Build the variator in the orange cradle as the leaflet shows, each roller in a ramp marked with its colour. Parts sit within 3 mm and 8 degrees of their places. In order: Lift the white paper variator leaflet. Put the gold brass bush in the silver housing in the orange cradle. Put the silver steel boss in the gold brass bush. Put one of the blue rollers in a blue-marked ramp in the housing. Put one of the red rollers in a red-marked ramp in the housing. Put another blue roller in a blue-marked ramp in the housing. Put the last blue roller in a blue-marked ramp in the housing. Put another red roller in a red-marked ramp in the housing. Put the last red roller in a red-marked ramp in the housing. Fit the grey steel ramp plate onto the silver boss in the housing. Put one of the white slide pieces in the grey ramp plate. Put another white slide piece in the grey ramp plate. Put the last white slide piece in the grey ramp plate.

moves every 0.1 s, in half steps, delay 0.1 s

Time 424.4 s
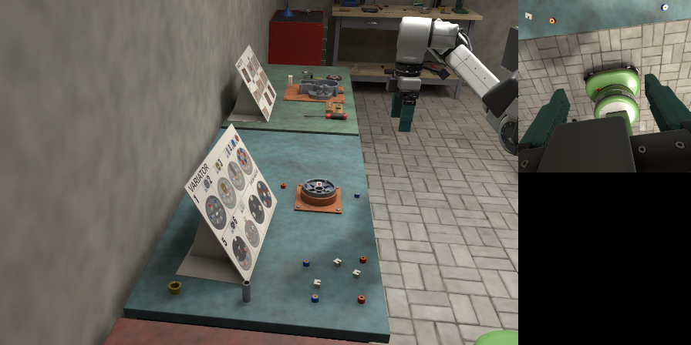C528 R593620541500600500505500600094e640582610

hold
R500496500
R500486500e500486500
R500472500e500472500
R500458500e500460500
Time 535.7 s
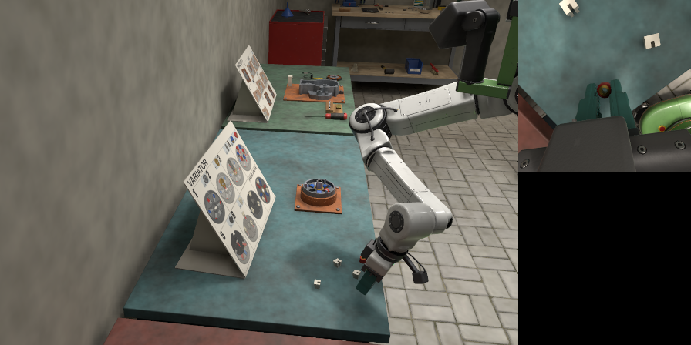C528 R563695469475595518559500580016e573620541

R515488614464496448500e586470662
R516496622460496443500e598470646
R515500626460498440500e595478613
R514500628460498440500
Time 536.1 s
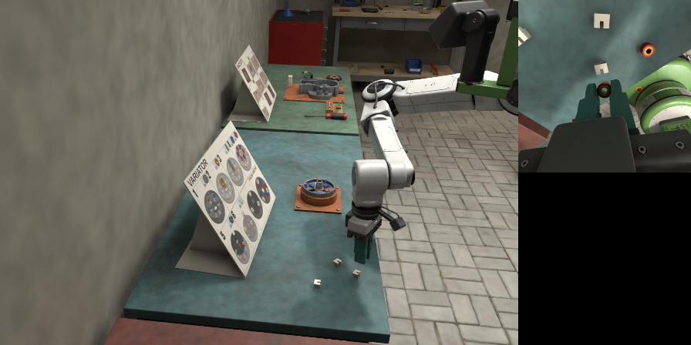C528 R566691491509599494557500582016e589613573

R515500626460496440500
R515502624461496441500
R513514612463496445500
R511526598469498452500
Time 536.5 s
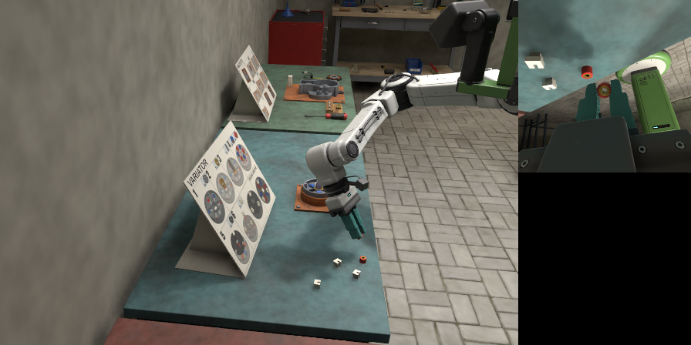C528 R569691517549581468556500583016e604613585

R511540573476498465500
R509548544487498478500
R506542519496496489500
R502528507
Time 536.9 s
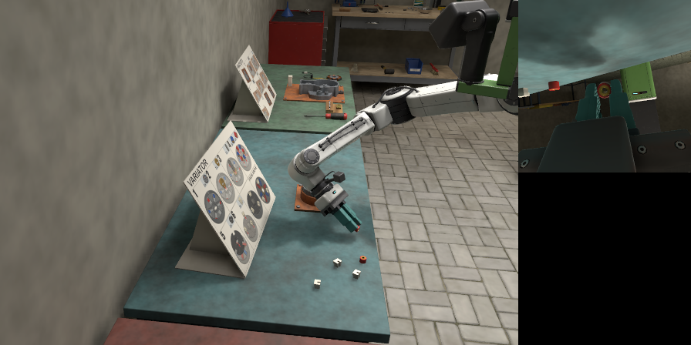C528 R571699533567559455555501583016e603622581

R502514501501498498500
hold
hold
hold
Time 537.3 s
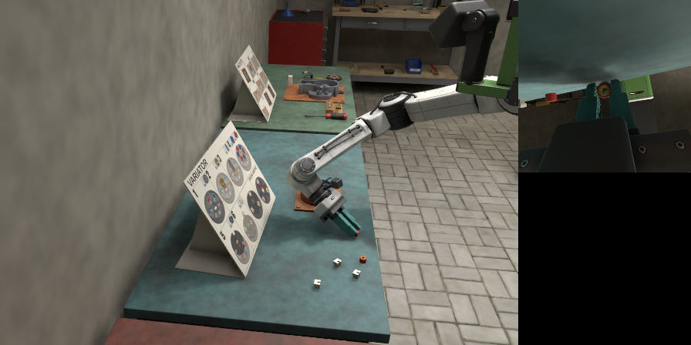C528 R571702534569557456554500584016e602625579

R500500500500500500510
hold
hold
R500498500
hold
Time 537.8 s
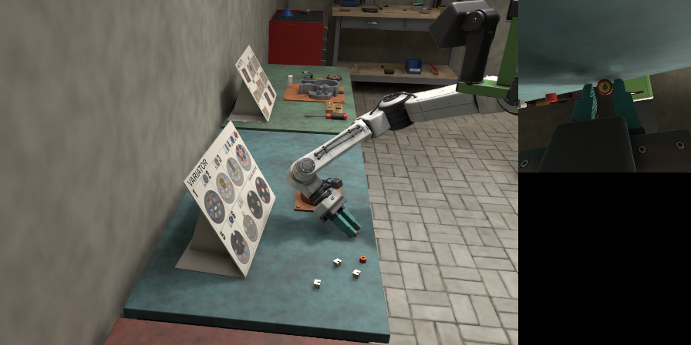C528 R571703534569557456554500584026e602625578

hold
R500492500
R500482500
R500472500500498503500e500476513
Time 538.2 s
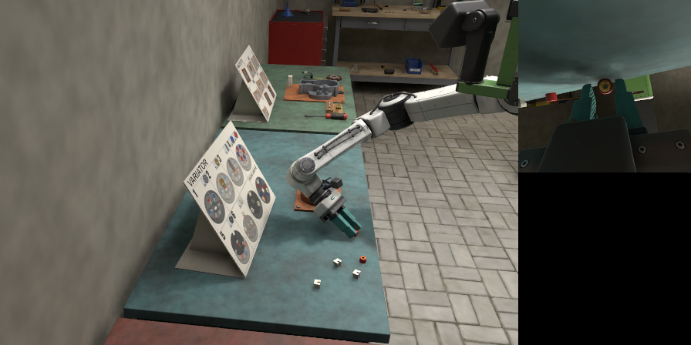C528 R571702534569557456554500584026e602625579

R500468500504492505500
R500474500506478512500
R500486500510462520500
R501496498510448530505
